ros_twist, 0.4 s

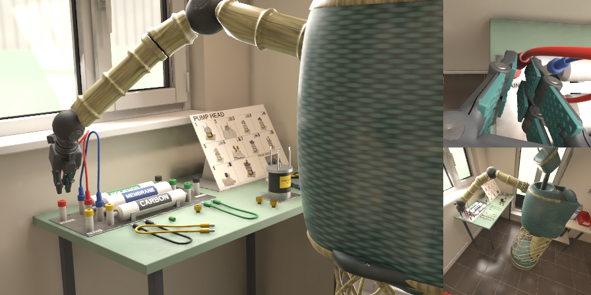R 1003 -97 906, 49 -29 -82, -50 -87 0, 13. Base. Camera -200 1024 1316, 49 -85 -19, -87 -50 -2

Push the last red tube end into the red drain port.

twist: {linear: {x: -0.001, y: 0.000, z: -0.026}, angular: {x: 0.00, y: 0.03, z: 0.00}}
gripper: {position: 0.000}
cmd_vel: {linear: {x: 0.000, y: 0.000}, angular: {z: 0.000}}
